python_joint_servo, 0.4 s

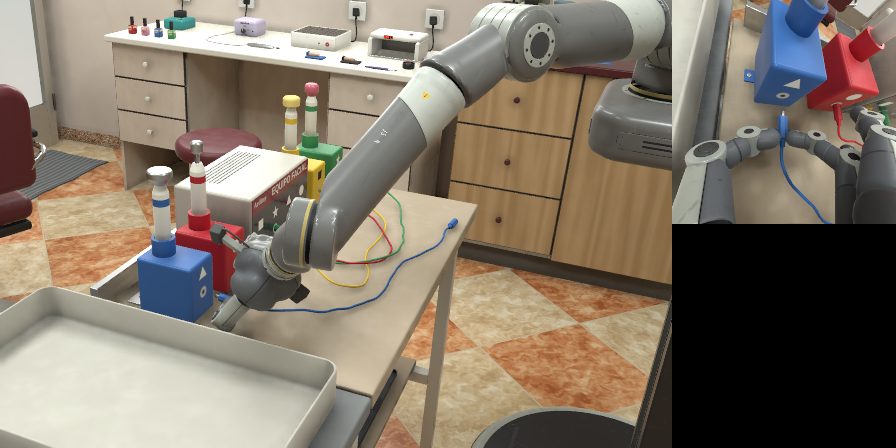R joints -56 83 6 47 139 -73 16, 616 522 47, 64 -32 -70, -3 -92 39, 6, tips 0 -17 158, 30 95 176, 0 12 161, -30 95 176. Torso joints 866. Camera 77 1376 651, 36 -83 -42, -91 -42 5
arm.servo_j([-0.971, 1.447, 0.104, 0.817, 2.423, -1.274, 0.286])
arm.gripper.move(0.006)
arm.move_thumb(0.000, -0.017, 0.158)
arm.move_index(0.030, 0.095, 0.176)
arm.move_middle(0.000, 0.012, 0.161)
arm.move_ring(-0.030, 0.095, 0.176)
torso.move(0.866)

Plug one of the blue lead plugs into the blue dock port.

arm.servo_j([-0.947, 1.504, 0.123, 0.691, 2.441, -1.312, 0.228])
arm.gripper.move(0.000)
arm.move_thumb(0.000, -0.006, 0.151)
arm.move_index(0.030, 0.094, 0.176)
arm.move_middle(0.000, -0.005, 0.150)
